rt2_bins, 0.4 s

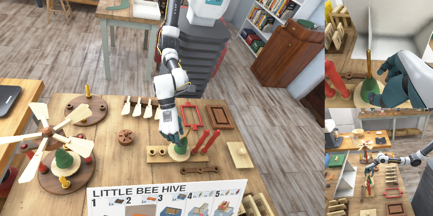R 633 -205 137, 16 51 -85, 95 -30 0, 26, tips 15 18 124, 15 75 125, 6 43 74, -10 40 66, -21 39 60. Base. Camera 976 -423 714, -64 21 -74, 13 98 17

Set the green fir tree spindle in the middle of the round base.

0 131 136 114 128 128 128 206 128 131 128 128 124 128 128 128 128 128 128 128 128 128 128 128 128 128
